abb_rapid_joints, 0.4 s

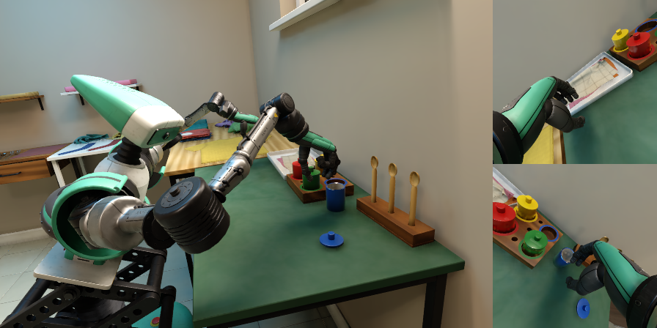R joints 134 45 -81 94 78 -82 43, 666 -151 897, 0 1 -100, 99 12 0, 32, tips 15 26 123, 24 72 125, 6 73 125, -10 40 65, -22 39 58. L joints 125 77 -68 120 76 -78 40, 587 284 902, 18 -1 -98, -98 5 -18, 41, tips 14 -19 124, 21 -75 125, 4 -75 126, -13 -75 122, -28 -77 109. Torso joints 33. Base. Camera 397 -838 1189, 12 94 -31, 98 -16 -11
T_ROB_R: MoveAbsJ [133.6,45.1,-80.8,94.5,78.3,-82.0,43.3], vmax, fine, tool0;
T_ROB_R: g_MoveTo 31.6;
T_ROB_R: Set_thumb [15.2,25.7,123.3];
T_ROB_R: Set_index [23.6,71.6,124.8];
T_ROB_R: Set_middle [6.1,73.2,124.5];
T_ROB_R: Set_ring [-10.1,40.1,64.7];
T_ROB_R: Set_little [-21.5,39.1,58.2];
T_ROB_L: MoveAbsJ [125.4,77.5,-68.2,119.9,76.1,-78.3,39.9], vmax, fine, tool0;
T_ROB_L: g_MoveTo 40.9;
T_ROB_L: Set_thumb [14.4,-18.8,124.4];
T_ROB_L: Set_index [21.0,-74.8,125.5];
T_ROB_L: Set_middle [3.9,-74.6,125.6];
T_ROB_L: Set_ring [-13.0,-75.2,121.7];
T_ROB_L: Set_little [-27.9,-76.9,109.4];
Set_torso [32.6];
Set_base [0.0,0.0,0.0];

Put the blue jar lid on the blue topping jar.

T_ROB_R: MoveAbsJ [133.2,56.6,-81.8,101.7,78.2,-81.8,43.0], vmax, fine, tool0;
T_ROB_R: g_MoveTo 25.1;
T_ROB_R: Set_thumb [15.2,32.6,122.6];
T_ROB_R: Set_index [23.6,67.4,124.3];
T_ROB_R: Set_middle [6.1,68.3,124.1];
T_ROB_R: Set_ring [-10.1,40.1,64.1];
T_ROB_R: Set_little [-21.2,39.1,57.6];
T_ROB_L: MoveAbsJ [125.4,77.4,-68.2,119.9,76.0,-78.3,39.9], vmax, fine, tool0;
T_ROB_L: g_MoveTo 41.1;
T_ROB_L: Set_thumb [14.6,-19.2,124.4];
T_ROB_L: Set_index [21.0,-74.9,125.5];
T_ROB_L: Set_middle [4.0,-73.8,125.6];
T_ROB_L: Set_ring [-13.0,-75.3,121.7];
T_ROB_L: Set_little [-27.9,-76.3,109.4];
Set_base [0.0,0.1,0.0];
